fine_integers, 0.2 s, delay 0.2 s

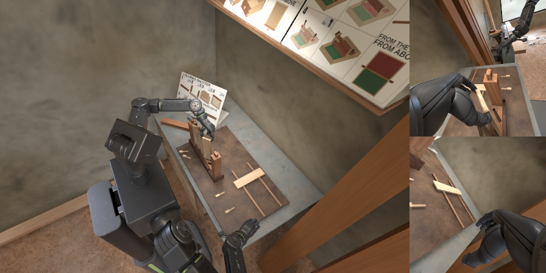R 400 -228 140, 34 -2 -94, 87 39 31, 62, tips 12 2 104, 18 76 106, 3 76 105, -11 77 102, -23 75 92. L 431 260 299, -29 -22 -93, -58 81 0, 32, tips 13 -9 105, 13 -69 106, 5 -38 53, -8 -36 47, -18 -35 43. Base. Camera 112 -436 1278, 25 57 -78, 88 -46 -5
40006,-22817,13977,15683,23596,2537,6166,1232,202,10442,1804,7635,10563,320,7620,10536,-1062,7676,10249,-2254,7466,9173,43059,26020,29893,8480,-26511,1662,3157,1282,-926,10469,1256,-6864,10554,537,-3823,5251,-816,-3558,4706,-1835,-3496,4257,0,0,0

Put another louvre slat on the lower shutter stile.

40010,-22806,13978,15687,23598,2552,6163,1238,149,10423,1802,7682,10556,323,7681,10527,-1061,7729,10240,-2340,7750,9023,43342,26261,29429,8438,-26416,1763,1622,1363,-2235,10343,1363,-5577,10423,539,-3825,5244,-828,-3485,4781,-1808,-3499,4246,3,-9,-2
